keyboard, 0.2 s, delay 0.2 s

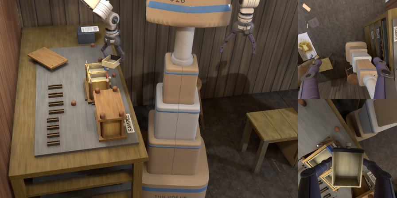R -141 1010 1645, 5 100 1, 91 -4 -41, 65, tips 0 -41 146, 0 41 146. L 424 787 1394, 0 100 0, -100 0 1, 126, tips 0 75 146, 0 -74 147. Base. Camera 1205, 3 61 79, 100 -4 0

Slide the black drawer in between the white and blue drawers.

R> d8 f1 w5 e3 x15
